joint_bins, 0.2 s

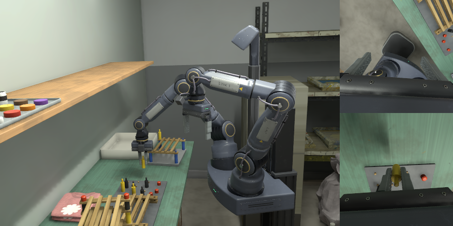R joints -28 44 -48 95 15 49 84, 492 -259 106, 0 0 -100, -97 24 0, 18. L joints -54 -12 -26 95 -23 104 54, 297 242 410, 0 0 -100, 50 -87 0, 110. Torso joints 565. Base. Camera 556 1429 793, -13 -96 -24, -99 14 -4

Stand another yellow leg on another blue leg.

134 109 120 144 119 124 113 1 128 128 128 128 128 128 128 255 128 128 128 128
